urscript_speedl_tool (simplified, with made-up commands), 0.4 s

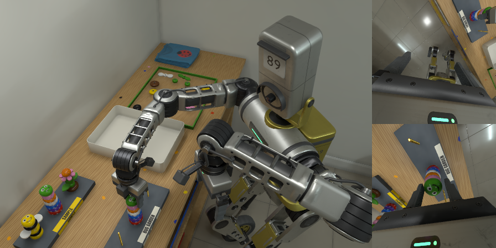R -174 916 595, 0 100 0, 83 0 -56, 51. L 63 669 448, 0 100 0, -33 0 95, 110. Base. Camera 1069, 0 69 73, 100 -1 0

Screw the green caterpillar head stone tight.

right: speedl(in_tool([-0.001, 0.000, -0.002, 0.01, 0.00, 0.03]), a=5)
right: rq_move(172)
left: speedl(in_tool([0.000, 0.000, 0.000, 0.00, 0.00, 0.00]), a=5)
left: rq_move(0)
set_base([0.000, 0.000, 0.000])
